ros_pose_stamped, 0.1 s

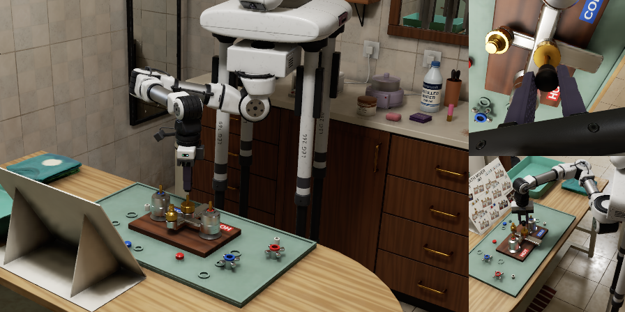R 662 -49 161, 0 0 -100, -96 -29 0, 24. Base. Camera 2271 661 935, -88 -31 -36, -35 94 3
pose: {position: {x: 0.6622, y: -0.0490, z: 0.1611}, orientation: {x: 0.803, y: -0.596, z: -0.001, w: 0.000}}
gripper: {position: 0.0243}
base: {forward: 0.0000, left: 0.0000, turn_left: 0.000}

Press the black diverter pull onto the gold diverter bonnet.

pose: {position: {x: 0.6626, y: -0.0499, z: 0.1521}, orientation: {x: 0.803, y: -0.596, z: 0.000, w: 0.001}}
gripper: {position: 0.0133}
base: {forward: 0.0001, left: 0.0000, turn_left: 0.000}
